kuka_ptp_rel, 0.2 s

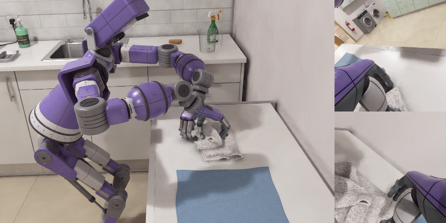R joints 137 82 -99 112 73 -56 31, 533 -353 90, 9 0 -100, 99 9 9, 51, tips 15 14 125, 21 80 125, 4 80 125, -12 81 122. L joints 122 -7 -95 62 -59 67 118, 459 -198 16, 3 4 -100, 54 84 5, 49, tips 15 -14 124, 21 -79 125, 4 -79 125, -12 -79 121. Torso joints 339. Camera 376 -1399 712, 0 89 -45, 100 -2 -3

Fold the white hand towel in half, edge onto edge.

R: GRIP(51.6)
L: GRIP(29.3)
L: SET_thumb({thumb_x 0.0, thumb_y -2.0, thumb_z 0.0})
L: SET_index({index_x 0.0, index_y 3.0, index_z 0.0})
L: SET_middle({middle_x 0.0, middle_y 3.0, middle_z 0.0})
L: SET_ring({ring_x 0.0, ring_y 2.0, ring_z 0.0})
